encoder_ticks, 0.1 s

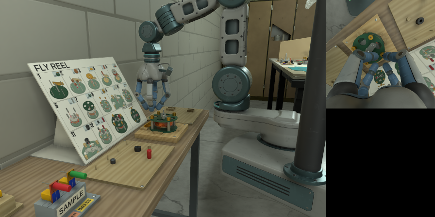R joints -21 -6 -5 124 0 62 -16, 465 191 106, 0 0 -100, 72 69 0, 24, tips 0 -21 157, 21 0 157, 0 22 157, -22 0 158. Torso joints 583. Base. Camera -233 713 317, 75 -62 -25, -64 -77 -1
1807,1976,1987,3454,2048,2748,1861,24,0,-21,157,21,0,157,0,22,157,-22,0,158,583,0,0,2048

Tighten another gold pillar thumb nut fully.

1841,1957,1988,3444,2047,2757,1756,24,0,-21,157,22,0,157,0,22,157,-22,0,158,583,0,0,2048
